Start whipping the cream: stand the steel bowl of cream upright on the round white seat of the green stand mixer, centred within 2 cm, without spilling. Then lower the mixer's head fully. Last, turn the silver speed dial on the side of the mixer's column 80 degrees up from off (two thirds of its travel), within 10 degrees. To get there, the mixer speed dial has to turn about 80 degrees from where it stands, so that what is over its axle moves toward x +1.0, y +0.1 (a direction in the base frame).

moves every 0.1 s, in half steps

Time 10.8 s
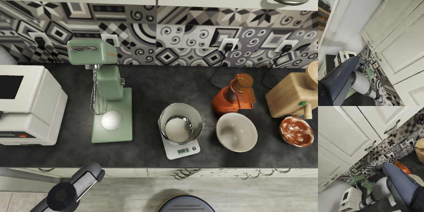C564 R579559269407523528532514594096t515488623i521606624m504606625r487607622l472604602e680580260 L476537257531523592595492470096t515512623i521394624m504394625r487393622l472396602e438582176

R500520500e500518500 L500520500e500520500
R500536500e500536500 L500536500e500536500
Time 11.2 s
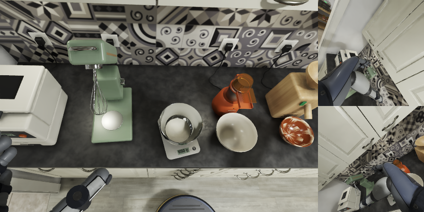C564 R579568269407523528532514594096t515488623i521606624m504606625r487607622l472604602e680587260 L476545257531522592595492470096t515512623i521394624m504394625r487393622l472396602e438589176

R500546500e502544500 L500546500e498546502
R500536500e500540500 L500536500e503536495
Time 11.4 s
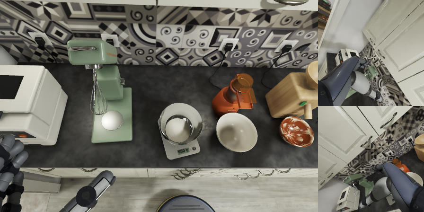C564 R579573269407523528532515594096t515488623i521606624m504606625r487607622l472604602e680592260 L476550257531522592595492470096t515512623i521394624m504394625r487393622l472396602e437594177

R500520500e496528501 L502520500e507522493
Le505506495
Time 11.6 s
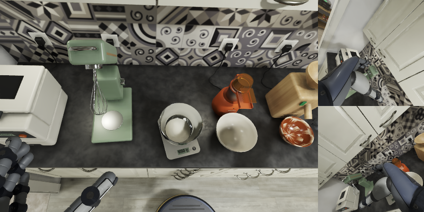C564 R579574269407523528532515594096t515488623i521606624m504606625r487607622l472604602e680595260 L476551257531522592595492470096t515512623i521394624m504394625r487393622l472396602e438597176

hold
hold
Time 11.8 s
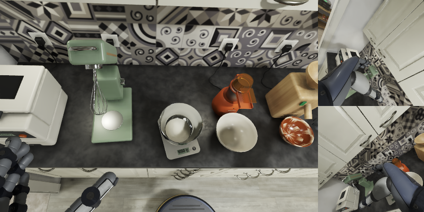C564 R579574269407523528532514594096t515488623i521606624m504606625r487607622l472604602e680595260 L476551257531523592595492470096t515512623i521394624m504394625r487393622l472396602e438597176

hold
L497504505500502500500t500499500i500501500m500501500r500501500l500501500
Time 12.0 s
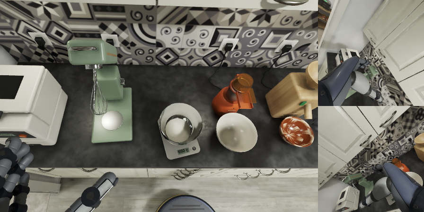C564 R579574269407523528532515594096t515488623i521606624m504606625r487607622l472604602e680595260 L476551257532522592595492470096t515512623i521394624m504394625r487393622l472396602e438597176

L495518524504510501500t500491501i500509501m500509500r500509500l500507504
L493532544509518502500t500489501i500513501m500512500r500512500l500508504
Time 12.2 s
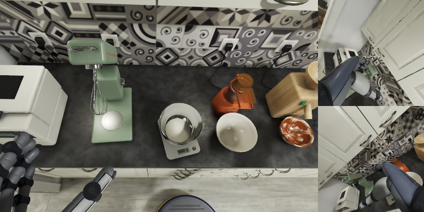C564 R579574268407523528532514594096t515488623i521606624m504606625r487607622l472604602e680595260 L476554260536521591593493465092t515507624i521401625m504399625r488399622l472399604e436600179

L492534549511520502500t500485501i500514501m500512500r500512500
L492532542508516500500t500487500i500512500m500512500r500512500l501507503
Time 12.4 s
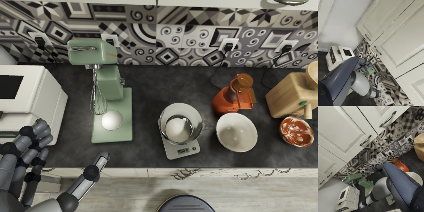C564 R579574269407523528532514594096t515488623i521606624m504606625r487607622l472604602e680595260 L475557265543518589590495458075t515498625i521409626m504407625r488406622l472404606e432609191

L499526537507514503500t500488500i500511500m500512500r500512500l501508503e492572653
L505522534507514505500t500489500i500510500m500512500r500512500l500512502e513568663
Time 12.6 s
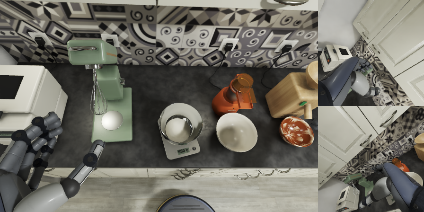C564 R578574269407524528532514594096t515488623i521606624m504606625r487607622l472604602e680595260 L475560269547516587588497453060t515491624i521417626m504415625r488414622l473410609e430617207

L506526540507516505500t500495500i500505500m500505500r500505500l500508501e524574638
L500542559509524504500t500497500i500504500m500505500r500505500l500505500e535604603
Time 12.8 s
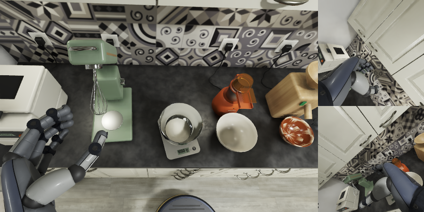C564 R579574269407523528532515594096t515488623i521606624m504606625r487607622l472604602e680595260 L476563274553514584584501446052t515487624i521420626m504419625r488418622l472416609e433624223

L497556576513530505500t500501500i500501500m500501500l500503500e550632584
L496566582514530509500t500491499i500505499m500503499l500503500e566636572
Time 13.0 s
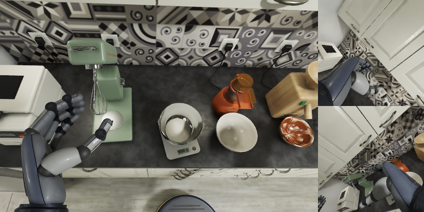C564 R579574269407523528532515594096t515488623i521606624m504606625r487607622l472604602e680595260 L476569282562511577577506437051t515487624i521421626m504420625r488421622l473418609e438638233

L505568585515530513500t500498500i500501500m500501500
R502500500 L518570586514530518500t500492499i500505499m500503499
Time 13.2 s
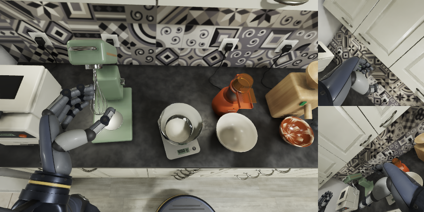C564 R579574269407524528532515594096t515488623i521606624m504606625r487607622l472604602e680595260 L476577291570511570569513429045t515482624i521423625m504421625r488421622l472419609e446652239

L529570582512528520500t500503500i500498500m500500501
L536570576511526524500
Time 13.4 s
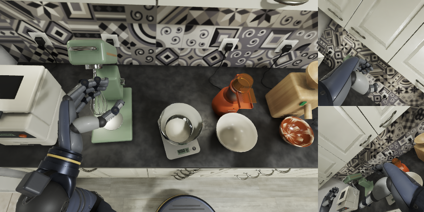C564 R579574269407523528532515594096t515488623i521606624m504606625r487607622l472604602e680595260 L480585300576514563560522423044t515482624i521424625m504422625r488421622l472419609e453662241

L541572571510522529500
L548574566509518533500
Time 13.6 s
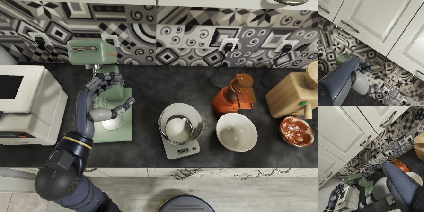C564 R579574269407523528532515594096t515488623i521606624m504606625r487607622l472604602e680595260 L485593307579521557550531419048t515484624i521422625m504421626r488421622l472419609e458669241

L555574558507514535500
L561572547505510536500
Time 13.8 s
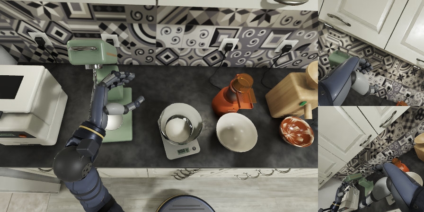C564 R579574269407523528532515594096t515488623i521606624m504606625r487607622l472604602e680595260 L491601313579530554541539418048t515485624i521422625m504421626r488421622l472419609e461672241

L564572536504508538500
L567570527502504538500
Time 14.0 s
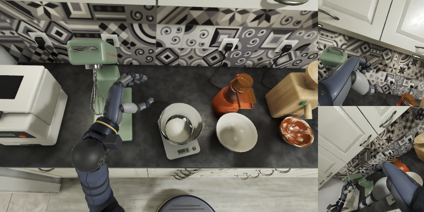C564 R579574269407523528532515594096t515488623i521606624m504606625r487607622l472604602e680595260 L498610317575541552533545417048t515485624i521422625m504421626r488421622l472419609e463675239

L567570519502500538500e513516493
L569570508500496539500e515518493
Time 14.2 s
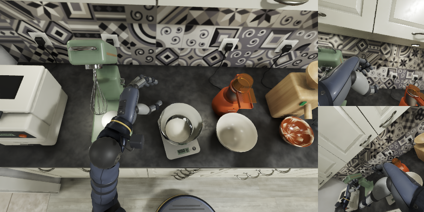C564 R579574269407523528532515594096t515488623i521606624m504606625r487607622l472604602e680595260 L505618319568551553526550417048t515485624i521422625m504421626r488421622l472419609e464677238

L570570502499494537500
L568570494497492537500
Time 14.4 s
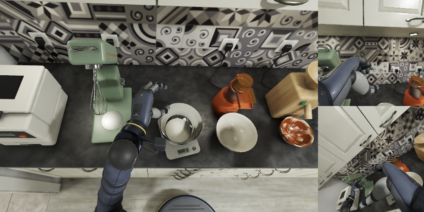C564 R579574269407523528532515594096t515488623i521606624m504606625r487607622l472604602e680595260 L512626319559560554521553418048t515485624i521422625m504421626r488421622l472419609e466678237

L567572488497490537500
L566576482497488537500
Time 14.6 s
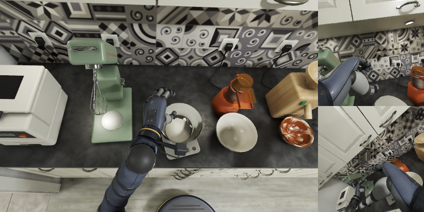C564 R579574269407523528532515594096t515488623i521606624m504606625r487607622l472604602e680595260 L519634318547569555517555418048t515485624i521422625m504421626r488421622l472419609e467680237

L565580477497486535500e544532495
L563580471497484535500e556540493
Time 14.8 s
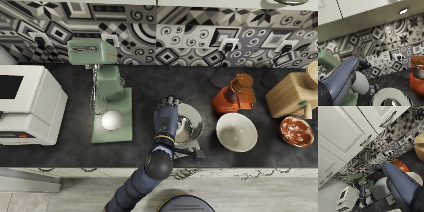C564 R579574269407523528532515594096t515488623i521606624m504606625r487607622l472604602e680595260 L526643315535575557514556418048t515485624i521422625m504421626r488421622l472419609e472683236

L561582467497482533500
L557584460498478531500
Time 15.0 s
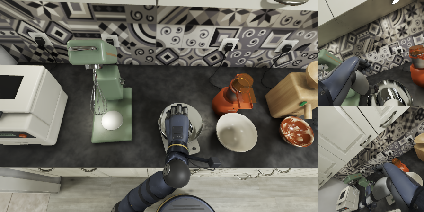C564 R579574269407523528532515594096t515488623i521606624m504606625r487607622l472604602e680595260 L532653312521579558513556418048t515485624i521422625m504421626r488421622l472419609e478688235

L552588455498476531500
L547588452500476529500
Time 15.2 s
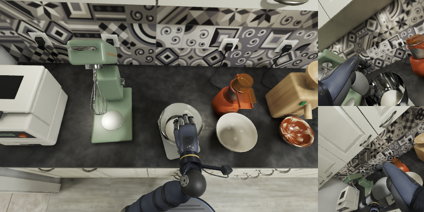C564 R579574269407523528532515594096t515488623i521606624m504606625r487607622l472604602e680595260 L537662306507581559514558419048t515485624i521422625m504421626r488421622l472419609e484692231

L541586453501476526500
L534572458502480522500e536524458
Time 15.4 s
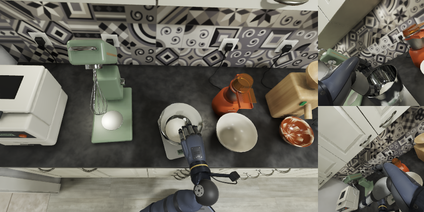C564 R579574269407523528532515594096t515488623i521606624m504606625r487607622l472604602e680595260 L541672301494580559516559421048t515485624i521422625m504421626r488421622l472419609e490696224

L527552470501484516500e525514472
L511526485
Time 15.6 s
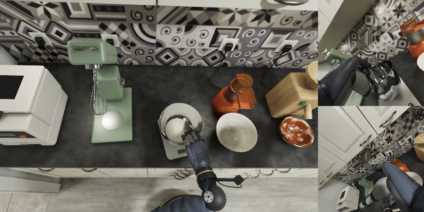C564 R579574269407523528532514594096t515488623i521606624m504606625r487607622l472604602e680595260 L543676298487580559517561422048t515485624i521422625m504421626r488421622l472419609e493698221

L501508496
L498502500
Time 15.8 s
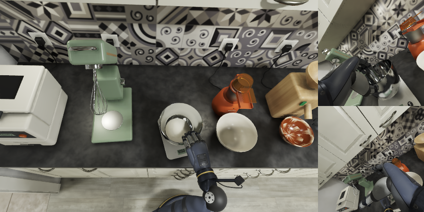C564 R579574269407523528532515594096t515488623i521606624m504606625r487607622l472604602e680595260 L543677298487580559517561422048t515485624i521422625m504421626r488421622l472419609e493698220

hold
hold
L500502502t500499500m500502499r500501500l500501500
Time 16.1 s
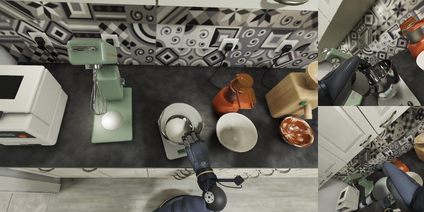C564 R579574269407523528532515594096t515488623i521606624m504606625r487607622l472604602e680595260 L543677298487580559517560422048t515485624i521422625m504421626r488421622l472419609e493698220

L500522508t500495500i500505500m500506499r500505500l500505500
L497546513498500500500l500505500
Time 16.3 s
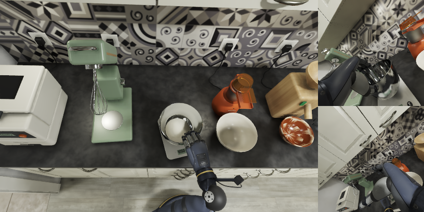C564 R579574269407523528532515594096t515488623i521606624m504606625r487607622l472604602e680595260 L543679299487580559517560422045t515484624i521423625m504423625r488423622l472421609e492698220

L495560517t500496500m500505500r500505500l500505500
L495564517t500496500i500504500m500504500r500505500l500505500
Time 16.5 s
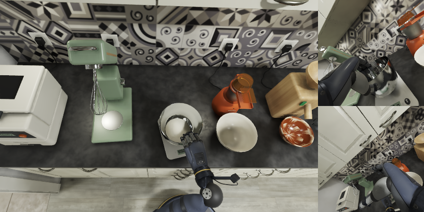C564 R579574269407523528532515594096t515488623i521606624m504606625r487607622l472604602e680595260 L543685301487580558517560422039t515480624i521426625m504427625r488426622l472424609e490698217

L497556515498500500500i500504500m500504500r500505500l500505500e482496489
L496542511t500497500i500504500m500504500r500505500l500505500e485496497
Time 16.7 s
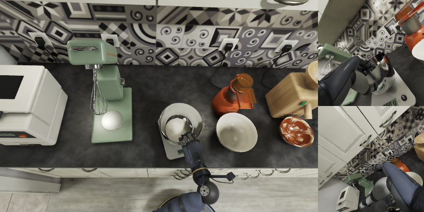C564 R579574269407523528532515594096t515488623i521606624m504606625r487607622l472604602e680595260 L542692303487581558517559421034t515478624i521429625m504430625r488429622l472428609e488698216

L500522508t500497500i500504500m500504500r500505500l500505500
L500508502500500498500t500496500i500504500m500504500r500505500l500505500
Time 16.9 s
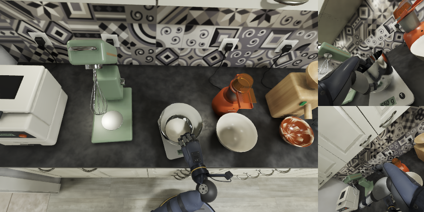C564 R579574269407523528532515594096t515488623i521606624m504606625r487607622l472604602e680595260 L542694304487581558517559421030t515477624i521431625m504432625r488432622l472431609e487697216

Li500504500m500504500r500505500l500505500
Lt500496500i500504500m500504500r500505500l500505500
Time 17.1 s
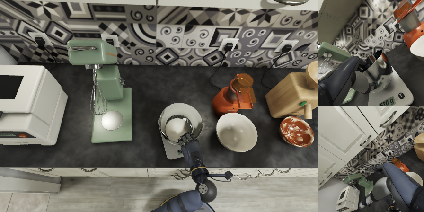C564 R579574269407523528532515594096t515488623i521606624m504606625r487607622l472604602e680595260 L542695304488581558517559421025t515475624i521434625m504435625r488435622l472434609e487697216

Lt500496500i500504500m500504500r500505500l501500500
Lt499496500i500504500m500504500r500505500l500499500
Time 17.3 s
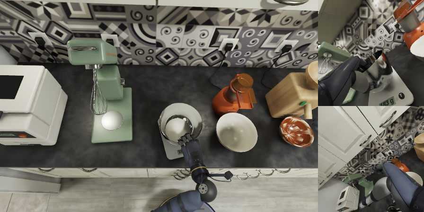C564 R579574269407523528532515594096t515488623i521606624m504606625r487607622l472604602e680595260 L542694304488581558517559421021t516472624i521436625m504437625r488439622l472435609e487697216

Lt499496500i500504500m500504500r500505500l500499500
Lt500496500i500504500m500504500r500505500
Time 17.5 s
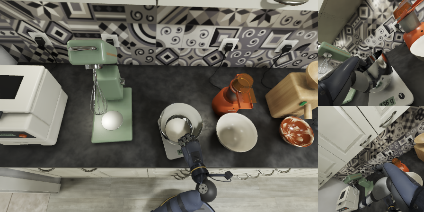C564 R579574269407523528532515594096t515488623i521606624m504606625r487607622l472604602e680595260 L542694304488581557517559421016t515470624i521439625m504440625r488442622l473434609e487697216

L500498500t500496500i500504500m500504500r500505500
Lt500496500i500504500m500504500r500505500
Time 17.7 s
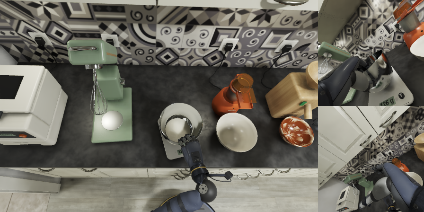C564 R579574269407523528532515594096t515488623i521606624m504606625r487607622l472604602e680595260 L542694303488581557517559421012t515468624i521441625m504442625r488445622l473434609e487697216

Lt500501500i500504500m500505500r500504500
Li500499500m500505500
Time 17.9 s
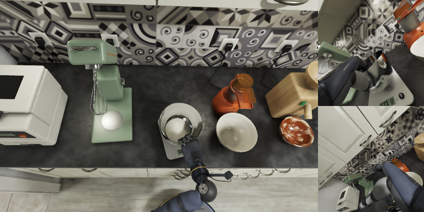C564 R579574269407523528532515594096t515488623i521606624m504606625r487607622l472604602e680595260 L542694304488581557517559421010t515468625i521442626m504445625r488448622l472434609e487697216

Li500499500m500505500
Lt501491498i500504499m500500499r500501500
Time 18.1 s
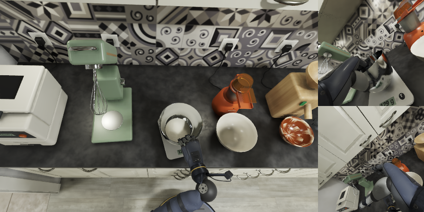C564 R579574269407523528532515594096t515488623i521606624m504606625r487607622l472604602e680595260 L542694304488581557517559421010t515469624i521441625m504448625r488449622l472434609e487697216

Lt502479494i499511497m500502498l500501500
Lt502476491i499514495m500502497
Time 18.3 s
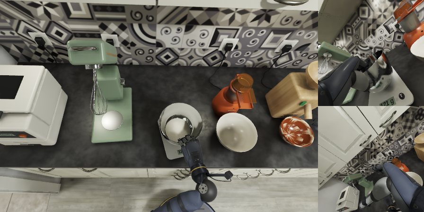C564 R579574269407523528532515594096t515488623i521606624m504606625r487607622l472604602e680595260 L542694304488581557517559421005t515466624i521443625m504448624r488449622l472434609e487697216

Lt501481493i499511496m500502499l500502500
L500496500t502479492i500510496m500501499r501504498
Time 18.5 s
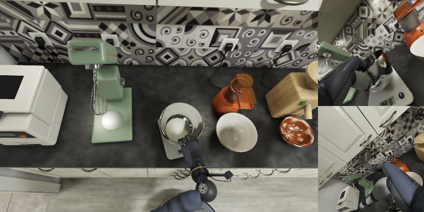C564 R579574269407523528532515594096t515488623i521606624m504606625r487607622l472604602e680595260 L542695303488581557518558421002t516465624i520446624m504450623r487448622l472434609e487697216

L500490500i500508497
L500482500l501503500
